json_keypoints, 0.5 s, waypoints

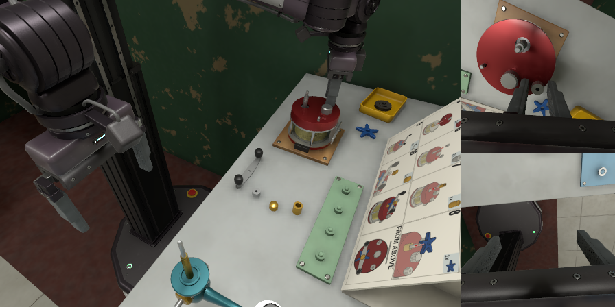R 209 -243 177, 0 0 -100, 0 -100 0, 110. L 383 235 111, 0 0 -100, -30 95 0, 26. Base. Camera 485 -369 489, -39 60 -70, 86 51 -3
{"right": {"points": [208.9, -243.2, 297.2, 209.0, -178.2, 177.2, 209.1, -308.1, 177.1]}, "left": {"points": [382.9, 235.3, 230.7, 375.7, 257.2, 110.7, 389.6, 213.1, 110.7]}, "base": [0.0, 0.0, 0.000]}

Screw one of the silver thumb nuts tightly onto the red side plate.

{"right": {"points": [208.8, -243.0, 297.3, 209.0, -178.0, 177.3, 209.0, -308.0, 177.2]}, "left": {"points": [383.1, 234.9, 230.7, 380.9, 245.1, 110.8, 385.1, 225.2, 110.7]}}
